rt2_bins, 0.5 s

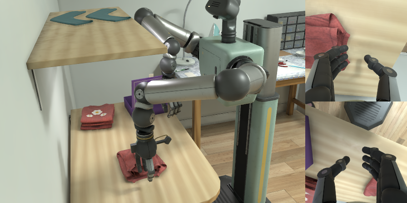R 332 -25 98, 0 -1 -100, -41 91 -1, 30, tips 0 -25 145, 23 23 147, 0 23 146, -23 22 147. L 530 337 52, -1 -1 -100, -3 100 -1, 40, tips 0 29 145, 23 -28 147, 0 -28 147, -23 -28 147. Base. Camera 708 1235 750, -21 -89 -41, -97 25 -5

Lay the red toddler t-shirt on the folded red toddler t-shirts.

0 128 128 128 128 128 128 193 128 128 128 128 128 128 128 128 128 128 128 128 128 130 156 113 128 128 174 128 128 128 128 128 128 128 128 128 128 128 128 128 128 128
